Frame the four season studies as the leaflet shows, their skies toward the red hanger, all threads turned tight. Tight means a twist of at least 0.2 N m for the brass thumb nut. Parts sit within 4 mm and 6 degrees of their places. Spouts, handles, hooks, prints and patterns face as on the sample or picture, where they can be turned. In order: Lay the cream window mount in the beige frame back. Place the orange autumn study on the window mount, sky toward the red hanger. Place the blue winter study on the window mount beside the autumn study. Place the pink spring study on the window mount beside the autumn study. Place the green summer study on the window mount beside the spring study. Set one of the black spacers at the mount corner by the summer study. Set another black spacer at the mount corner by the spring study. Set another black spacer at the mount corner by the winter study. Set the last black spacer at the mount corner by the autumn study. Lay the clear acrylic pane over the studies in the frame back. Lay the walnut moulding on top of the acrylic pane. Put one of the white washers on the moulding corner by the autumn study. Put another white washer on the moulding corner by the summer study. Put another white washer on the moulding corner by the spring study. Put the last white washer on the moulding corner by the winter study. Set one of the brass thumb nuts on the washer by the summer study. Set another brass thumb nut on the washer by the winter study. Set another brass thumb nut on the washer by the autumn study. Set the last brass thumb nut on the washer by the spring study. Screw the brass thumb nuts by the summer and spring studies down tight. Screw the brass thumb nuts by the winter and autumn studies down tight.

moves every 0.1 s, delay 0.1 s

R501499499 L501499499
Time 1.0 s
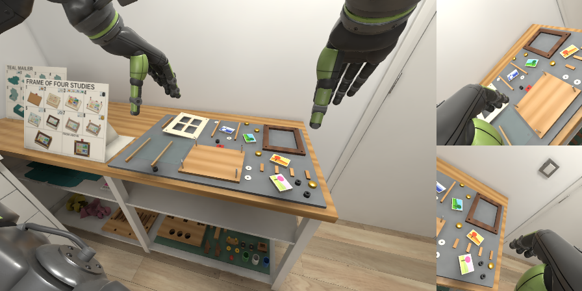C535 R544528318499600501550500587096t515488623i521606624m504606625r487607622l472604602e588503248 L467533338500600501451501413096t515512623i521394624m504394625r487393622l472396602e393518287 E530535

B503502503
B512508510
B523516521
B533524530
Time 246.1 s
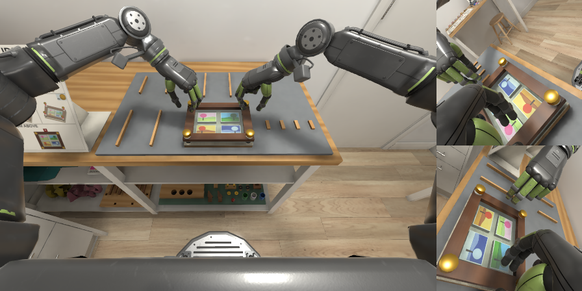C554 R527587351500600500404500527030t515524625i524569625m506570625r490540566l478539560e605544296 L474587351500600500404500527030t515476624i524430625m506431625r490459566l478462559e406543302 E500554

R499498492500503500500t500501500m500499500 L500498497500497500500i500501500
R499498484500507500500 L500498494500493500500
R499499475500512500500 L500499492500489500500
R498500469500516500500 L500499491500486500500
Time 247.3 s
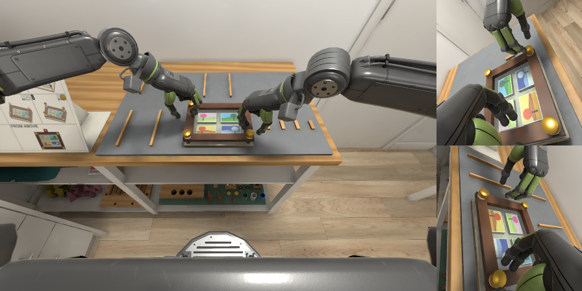C554 R525589331500600501420499560029t515525625i524569625m506569625r490540566l478539560e615540287 L475588342500600500405500468029t515476624i524431625m506431625r490459566l478462559e393537292 E500554

L500499490500482500500
L501499489500482500500
L501500489500481500500
L501500490499481500500
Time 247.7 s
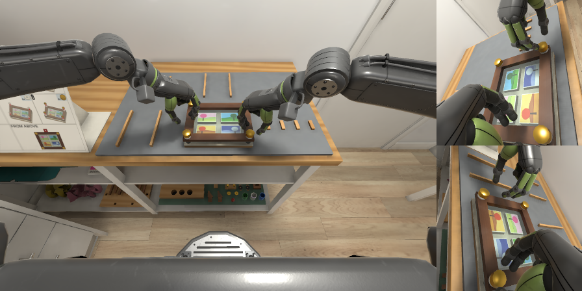C554 R525589331500600501420499560029t515525625i524569625m506569625r490540566l478539560e615540287 L475588338500600500417500444029t515476624i524431625m506431625r490459566l478462559e390533288 E500554

L501500490499481500500e502488497
L501500490500482500500
L501500489500482501500
L501501490500481500500
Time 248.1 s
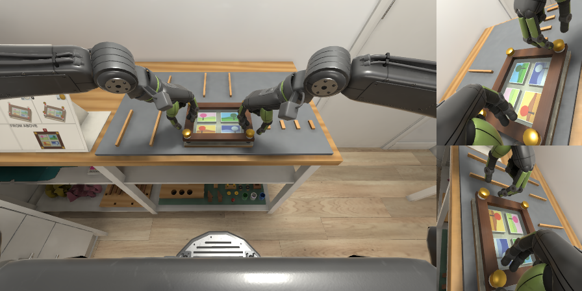C554 R525588331500600500420500560029t515525625i524569625m506569625r490540566l478539560e615540287 L476588334500600500436500423029t515476624i524431625m506431625r490459566l478462559e390528286 E500554

L500501491500482500500
L500501492500484500500
L501501494500487500500
L501501495500491500500
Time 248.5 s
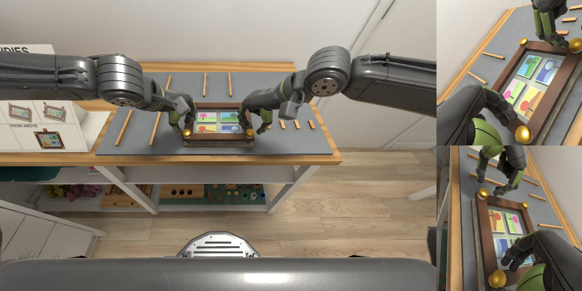C554 R525588331500600501420500560029t515525625i524569625m506569625r490540566l478539560e615540287 L476588331500600500457500410029t515476624i524431625m506431625r490459566l478462559e392526287 E500554

L500501497500495500500
hold
hold
hold
R500502499 L500502499
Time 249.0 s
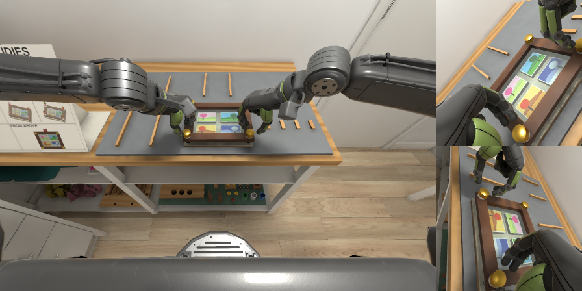C554 R525588331500600501420500560029t515525625i524569625m506569625r490540566l478539560e615540287 L476589330501600500463500407029t515476624i524431625m506431625r490459566l478462559e393526288 E500554

R499506499t500501500 L501506499t500499500i500499500
R499509499t501506499i500498500m500498500r500500499l501500499 L501509499t500494499i500501500m500502500l501499500
R499509499t500503500i500497500m500497500r501500500l501500500 L500509499t500497500i500503500m500503500e503502503
R500507499t500506499r500500499l500500499 L500507499t500494499i500502500m500502500
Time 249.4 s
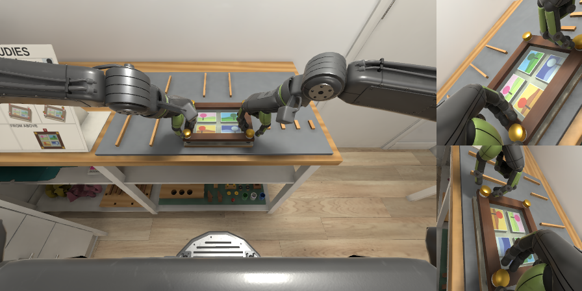C554 R525592331500600500420500560025t515528624i524568625m506568625r490540566l479539559e615541287 L476592330500600500463500407026t515473624i524431625m506432625r490459566l479461559e394527289 E500554

R500504499t500503500i500496500m500496500r500500501l500500501 L500504499t500497500i500503500m500504500l500500501
R500502498t500499500i500496500m500495500 L500503499t500501500i500504500m500504500
R500501499i500498500m500501500 Lm500501500
R500501499499500500500t500507498i499498499m500497498r500500499l500500499 Lt500501500i500499500
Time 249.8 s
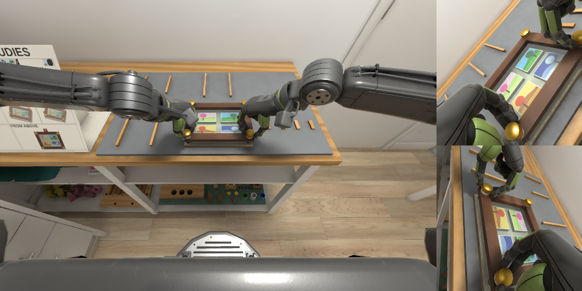C554 R525593331500600501420499560021t515529624i524565625m506565626r490540566l479539560e615543287 L476595330500600500463500407022t515472624i524435625m506435625r490459566l479461560e394528290 E500554

R500501498499502500500t501515496i499494498m500493497r500500497l500500497 L500499499500502501500t500492498i499502499m500503499r500500499l500500499
R500499498500513500500t502518495i499492498m500491497l501500497 L500499498500513500500t501485496i499505498m500506497r500500497l501500497
R500499499501524499500t502516495i499492498r500500497 L499499499500524500500t501491498i499504499m500504499e489502490
R500499499501530499500i498491497m499490496r500500497l501501497 L499499499500531500500t501490498i500504499m500505499r500500497l501499497e490498489
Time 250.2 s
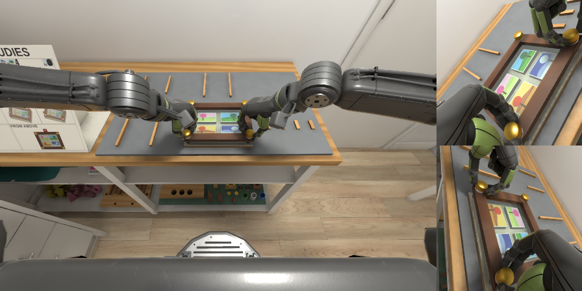C554 R525594330500600500428500570019t515531624i524565625m507565625r490540564l479539557e614542287 L476595330500600500451500413019t515469624i523435625m506436624r490460564l479461558e393529289 E500554

R500499499500534500500t502516495 L499499499500534500500t501489497i499506498m500506498r500500497l501500497
R500499499500535500500r500500497 L500498499500534499500t500486496i499508498m499507497
R500499500500535499500t502517494r500500497l500500498 L500498500500534499500m499508497r500500497l500500498
R500498500501535499500l500500498 L501498500500535499500t500485495i499509498r500499497l500500498e497528506
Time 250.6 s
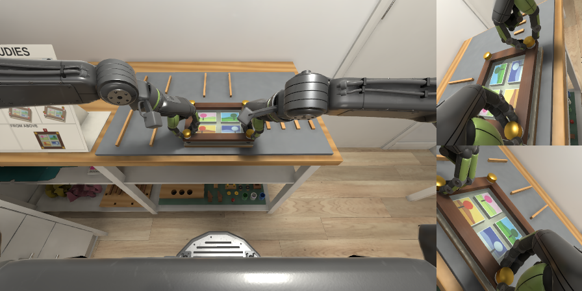C554 R525594330500600500469500595018t515531624i524564625m506564625r490540561l479540555e610541292 L476595330500600500416500445018t516469624i523435625m506436625r490460561l479461555e389529286 E500554

R500498499501535500500t502518494i499490497r500501497l500500498 L501498500500535499500t500483494m500508496l500500498e501537511
R500499500500540500500l500501498 L501498500500540500500t500482494i499509497m500508497r500499497l500499498e508540516
R500499500500547499500e455488525 L501498500501548500500t500481494i499511497m500509497
R501499500500552499500e448472520 L501498499501554499500r500499498l500499499
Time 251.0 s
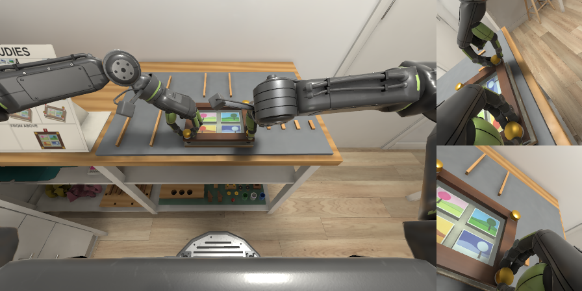C554 R524594331499600500526501597018t514531624i524564625m506564625r490541557l479541552e597539302 L476595331499600499400499499017t516469624i524436625m506437624r490459558l479460552e390543290 E500554

R501498500501554499500r499501499l500501499e447458512 L501498499500555499500l500499499
R502498500501555499500e447454504 L501498499500555500500
R502498500501555499500t503517495i498492498r500501499e451461499 L501498499500555501500t500483494i498509497m500508496r500499499
R502498500500548500500t501508498i499497499m500496499e465480499 L502498499501548501500t500492498i499504499m500504499
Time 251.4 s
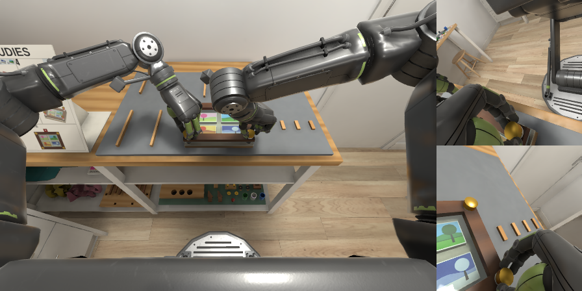C554 R524594330500600500586500550018t514531624i524563625m506564625r490542556l478542551e576524307 L476595330501600500429501571017t515469624i524436625m506437625r490458556l478459551e404549301 E500554

R502498500500538500500t500500499i500501500m500501500r501499501l500499501 L502498499500537500500t501501500i500499500m500499500r500501500
R502498499500515500500t500498500i500503500m500503500r500499501 L501498499500514500500t501503500i500497500m500497500r500501501e512497505
R502499499500490500500t501498500i501504500m500504500 L500498499500490501500t500504500i500496500m500496500
R501499498500469501500t501499500 L500498499501469501500i500496500m500496500
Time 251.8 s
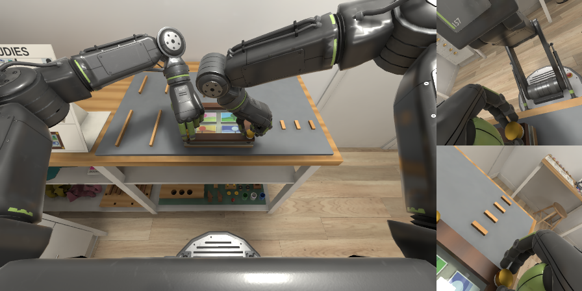C554 R524594330500600500599500514023t513527624i524565625m506566625r490541557l478541552e565519307 L476595330500600499461501592022t516471624i524434625m506435625r490458556l478459551e416548307 E500554

R500499498499457501500i500501500 L500500498501456501500i500498500e465499482
R501499498499451500500e528492490 L500500498500450500500t500502500m500498500r500501502l500500502
R501499498499449500500 L500499498500448500500r500501506l500501503
R501500498499449501500e541498485 L500498499500448500500l501502506
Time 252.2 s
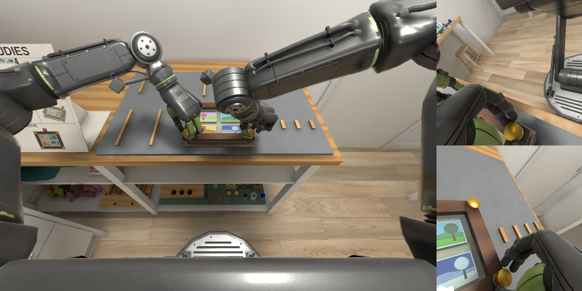C554 R525594330500600500571500570026t514526624i524567625m506568625r490541557l478541552e574517304 L476595330499600500414500551028t516474624i524431625m506431625r490459558l478459552e403547300 E500554

R501500499499449501500t500499500r500500501l501500501 L500500499500449500500t499501500m501500500
R501499499500453501500i500501500r500499504e545506481 L501499499501453500500r500500502l500500503e477483477
R501499499500458501500t500498500i500502500m500501500l501497503 L501498498501458500500r500500502l500500502
R501500499500461501500r500500506l501497504 L500498498500461500500t500501500l500500502e491480487
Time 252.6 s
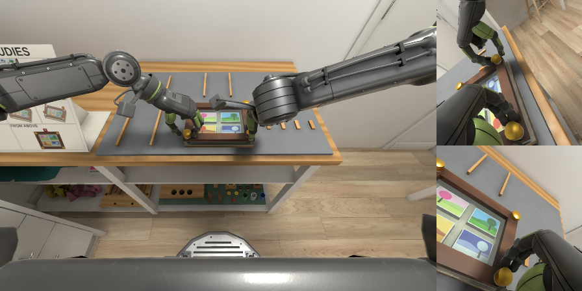C554 R525594330500600500507500600027t514526624i524567625m506568625r490540559l479541553e592518298 L476595331499600500402499481029t515475624i524431625m506431625r490460563l478460557e390543290 E500554

R501500499500463501500 L501500498500463500500r500500502
R501499499500463500500l500501504e526508482 L501499498500463500500r500500502e500492498
R501499499499465500500r500500502l500501503e517499484 L501499499500464500500
R500499499499466501500r500500502 L500499500500465500500
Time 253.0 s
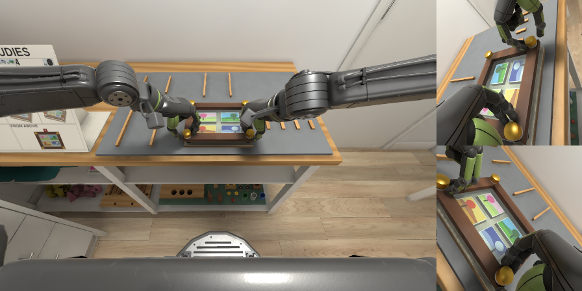C554 R525594330501600500453500589029t514525624i524569625m506569625r490540564l479539558e605522290 L476595330500600500426500433030t515476624i524431625m507431625r490460566l478461559e388536286 E500554

R500499499500467501500 L500499500500466500500
R500499500501468501500 L501499500501467500500
R500499501500467501500e510527502 L501499499500467500500
R500499500500467500500e509540507 L501499499500467500500
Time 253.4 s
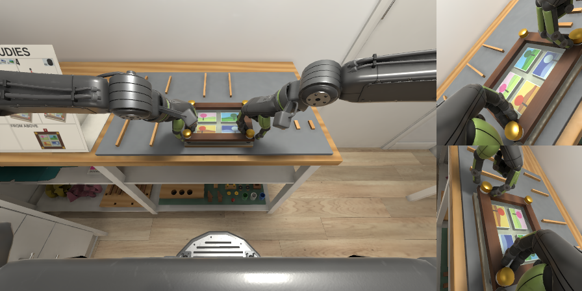C554 R525594331500600500418500557029t514525624i524569625m506569625r490540566l479539559e610523286 L476595330500600500466500406030t515476624i524431625m507431625r490460566l479461559e392535291 E500554

R501500499500465500500e505545510 L500499500500466501500
R500499499500460500500e497541514 L500499499500461501500
R500499499500455500500 L500499499500455501500
R500499499500451501500 L501499499500452501500
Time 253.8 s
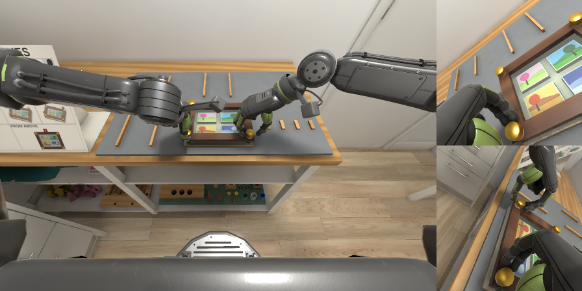C554 R525594331501600500400501506029t514525624i524569625m506569625r490540566l479539559e612540290 L476595330500600500521500402030t515476624i524431625m507431625r490460566l479461559e404532299 E500554

R499499500500449501500 L501499499500450501500e548485517
R498499500500448501500 L500500499500448501500e551465508
R499498500500448500500t501502500i499498500m501498500 L499498500500448501500t500497500i499502500m500502500e550458500
R500498499500449500500t501503500i499500501 L499498500501449500500t500496500m500503499e541476500
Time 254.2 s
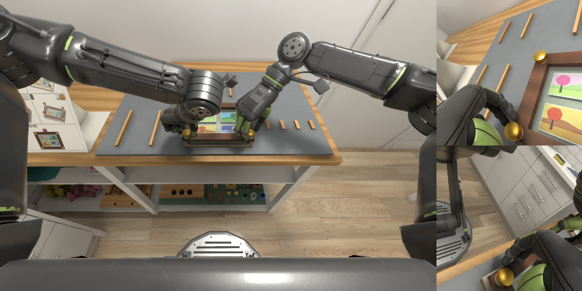C554 R525594331499600500423499437029t514525624i524569625m506569625r490540566l479539559e600547300 L477595330500600500581500442030t515476624i524431625m507431625r490460566l479461559e424525306 E500554

R499499499500449500500t501501500 L499498500501449500500t500499500m500503500
R499499500500457499500t500509500i500491500m500495500 L499499500500457500500t500496500i500505500m500505500e519503504
R499499500501466499500t500503500i500495500e472492510 L499499499500467500500e519491498
R500499499501480499500t500503500i500494499m500495500 L500499499500480500500i500505500m500505500e516487495
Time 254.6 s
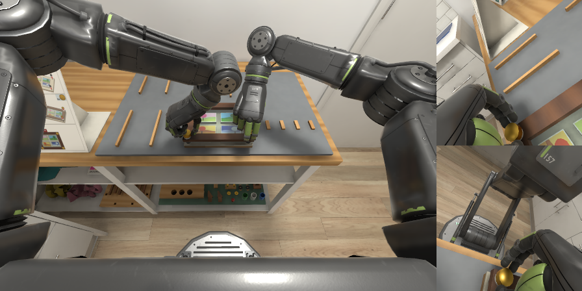C554 R525594331499600499480499402021t515529624i524565626m507566625r490540566l479539559e584548309 L477595330500600500600500506022t515472624i523435625m507435625r490460566l479461559e437520306 E500554

Rt500504499m500498499 Lt500502500i500505500m500500499
R500499499500499500500t500513496i499493498m499495497r500500497l500500498 L500499499500499500500t501494499i500503499m499504498
R500499500t501521493i499491497m499492496 Lt502486496i499506498m499508497r500500497l500500498
Rm499491496l501500497 Lt502482495i499507497m499509497l501500497
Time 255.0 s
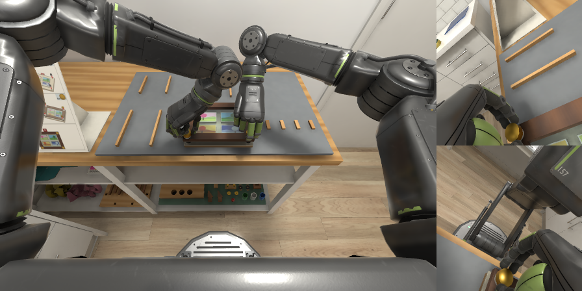C554 R525594331500600500492500400019t516530624i524563625m506564625r490540565l479539558e580545310 L477595330500600500598500518020t515472624i524438626m506436625r490460566l479461559e441516305 E500554

Rt501520494i498490497m500490497r500500497l501501497 Lt502486496m500507498
Ri498490497 Lt502486496i499507498m500508497r500500497l501499498
Rr500500497l500500498 Lt501485496l501500498
Rm500490496r500500497l500500498 L500498500r500500497l500500498
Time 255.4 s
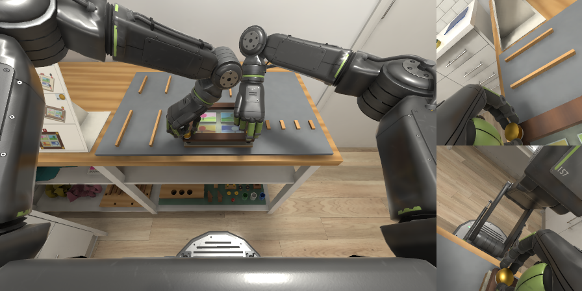C554 R525594331500600500492500400018t515531624i524563625m506564625r490540561l479540555e580545310 L477595330500600500598500518018t515471624i524438625m506437625r491460562l479460556e441516305 E500554

hold
Rr500501497l500501498 Lt502483495i498508497m500509497r499500497l500500498
Lt502481494i498509497m500510496l500499498
Lt502480494i498510497r500499497l500499498
R500499499500504500500t501520493r499501499l500501499 L500498499500504500500r500499498l500499498
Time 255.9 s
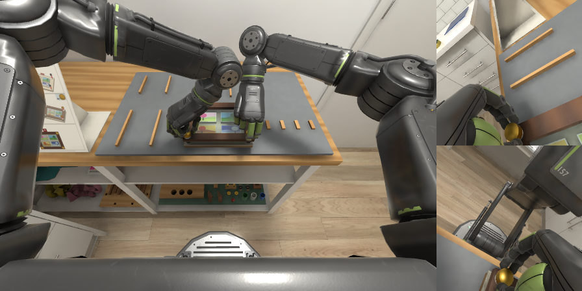C554 R525594331500600500492500400018t515531624i524563625m506564625r491541557l479540552e580545310 L477595330500600500598500518017t514470624i524438625m506437625r490460558l479460553e442516305 E500554

R500499499501515500500 L500498499500515500500m500511496
R500500499501527500500e521499492 L500498499500528499500
R500500499500540500500r500501499l500501499 L500498499500540499500t502480493r500499499l500499499
R500500499500548499500 L500498499500547499500
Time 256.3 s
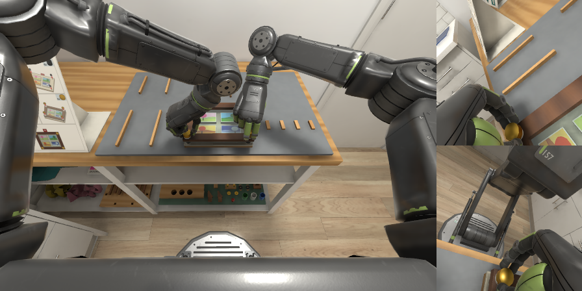C554 R525594331500600500464500407018t514531624i524563625m506565625r490542557l478541552e584546309 L477595330500600499599500489017t515470624i524438625m506437625r490459557l478459551e440515305 E500554

R500500498500551500500e540498478 L499499498500550499500e475490490
R500500498501551500500 L499499498500551499500r499498499
R500500498501551500500 L499499498500551500500
R499500499500551500500e532490473 L499499499500550500500e458499486
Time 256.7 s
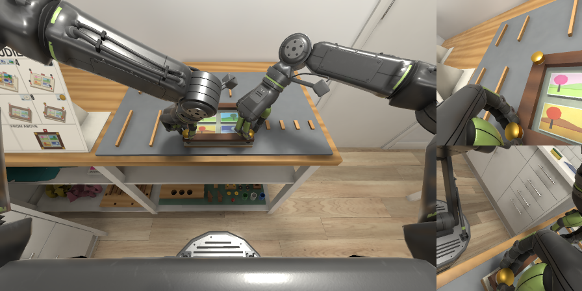C554 R525594331501600501410501457018t514531624i524563625m506565625r490542556l478542551e601545300 L477595330500600500565500424017t515470624i524438625m506437625r490457556l478458551e429511301 E500554

R499500499500548500500 L499499499499547499500
R500500499500545500500e518479479 L499499498499545499500
R500500499500541500500t504519494r500501500 L499499498500540499500
R500499499500537500500 L499499498500537499500e465508482
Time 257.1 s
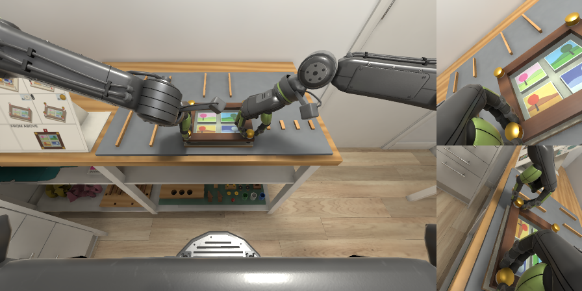C554 R525594331500600500403500524018t514531624i524563625m506565625r490542556l478542551e612539290 L477595330500600500502500400017t516470624i524438625m506437625r490457555l478458550e411512295 E500554

R500500499501536500500 L499499499499536499500
R500500499501536500500 L499499499499535500500t500481493
R500500499500536500500e495498505 L499499499499534500500e485499486
R500499499500535500500 L499499499499533500500
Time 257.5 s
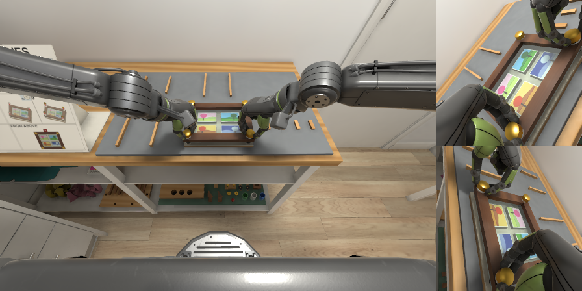C554 R525594331500600500428500569017t515531624i524563625m506565625r490543556l478542551e613531287 L477595330499600500451500413017t515470624i524438626m506437626r490457555l478458550e399516288 E500554

R500499499500533500500 L499499499499531499500
R500499499500530499500 L499499500499529499500e485522500
R500499499500529499500 L499499500499528499500e482537504
R500499500501531499500 L499499500499530499500e484546507
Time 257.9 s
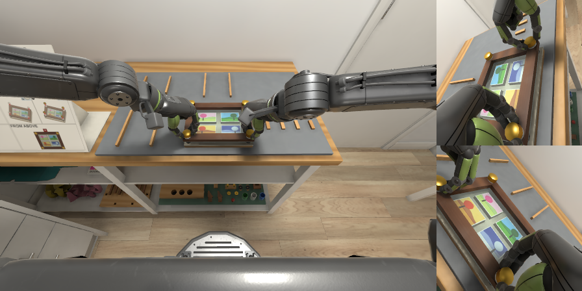C554 R525594330500600500467500594018t516532624i524564625m506565625r490543556l478542551e608530291 L476595330500600500417500444017t515470624i524438625m506437626r490457555l478458550e394518285 E500554

R500499500501535500500 L500499500500535500500e491550511
R500499500500538500500t501519494i498489497 L500499500499538500500e500549515
R501499500500543500500 L500499500499543500500
R501499500501549499500e455495522 L500499500499548500500
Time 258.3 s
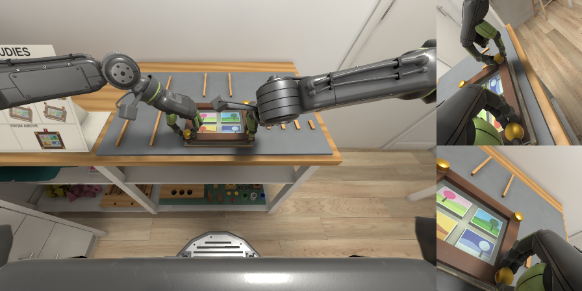C554 R525594331499600500519501598018t516531624i524563625m506564625r490543556l478542551e597527299 L476595331500600500400500492017t515470624i524438626m506437626r490457555l478458550e390538289 E500554

R501499500501551499500e454495519 L500498500499551500500
R501499500500551499500e453483511 L500498500499552500500t499481494i498511496m499511495
R501499500500551499500e453472503 L501498500499552501500
R502498500501551499500t500516494i498492497m500493497e457475500 L501498500500551501500t499485495i498509497m500509496
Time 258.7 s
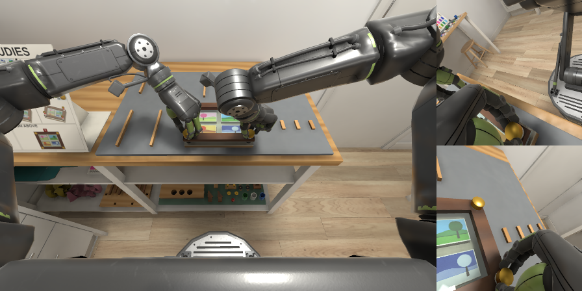C554 R524594330499600499581501559018t516531624i524562625m506564625r490543556l478542551e578524306 L476595330501600500422500562017t515469624i524438625m506437625r490457555l478458550e401545299 E500554

R502498500501543499500t500506498i499497499m500497499 L501498500500543500500t500494498i499503499m501503499
R502498500501531499500t500499500i500501500m500501500e485502503 L502498499499531501500t501501500i500498501m501499501
R502499499500508500500t501498500i500504500m500503500 L502498499499509501500t501503500i500496500m500497500
R502499498500485500500t501497500i500506500m500505500 L501498499500485501500t500504500i500495500m500495500
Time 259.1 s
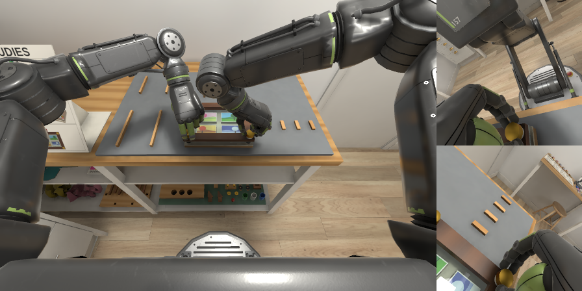C554 R524594331500600500600500509021t514528624i524563625m506565625r490543556l478542551e565518307 L477595330501600500465501594020t516472624i524436626m507436626r490457555l478458550e416546307 E500554

R501499498500466501500t501497500i500506500m500505500r500500503l500500502e514492494 L500499498500466501500t499505500i500494499m500493499r500501502l500501501
R500499499499454501500t500497500m500503500r500498506l501498505 L500499498500455501500t499503500m500495500r500502506l501502505e463497480
R501499499499449500500t500498500r500499504l501497505 L500499498500450501500t500501500i500498500m500498500r500502505l500502504
R501499498500449500500t499500500r500498505l501498505 L500499498500448500500r500502507l501502506
